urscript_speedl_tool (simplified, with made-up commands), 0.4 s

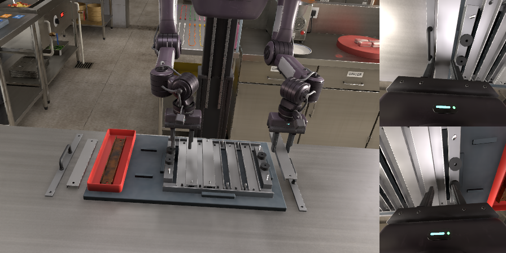R 17 658 959, 0 100 0, -100 0 1, 44. L 340 649 955, 0 100 0, -100 0 1, 35. Base. Camera 739, 3 52 85, 100 -7 0

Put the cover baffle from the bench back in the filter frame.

right: speedl(in_tool([0.000, 0.272, -0.001, 0.00, 0.00, 0.00]), a=5)
right: rq_move(153)
left: speedl(in_tool([-0.001, 0.124, 0.005, 0.00, 0.00, 0.00]), a=5)
left: rq_move(254)
set_base([0.000, 0.000, 0.000])
